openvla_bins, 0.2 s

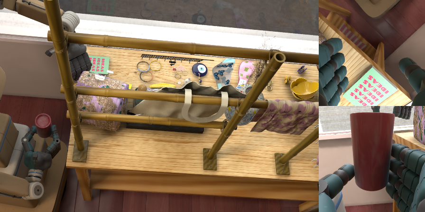R -519 119 1802, 7 -91 42, 98 14 15, 60, tips 0 -44 180, 43 42 183, 14 42 183, -14 42 183, -43 42 183. L -407 -181 1841, -14 60 79, -66 -65 37, 103, tips 0 66 180, 43 -63 183, 14 -63 183, -14 -63 183, -43 -63 183. Camera 2448, 11 -43 -90

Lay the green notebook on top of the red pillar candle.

128 128 128 128 128 128 74 128 128 128 128 128 128 128 128 128 128 128 128 128 128 128 147 117 135 134 144 152 169 128 128 128 128 128 128 128 128 128 128 128 128 128 128 128
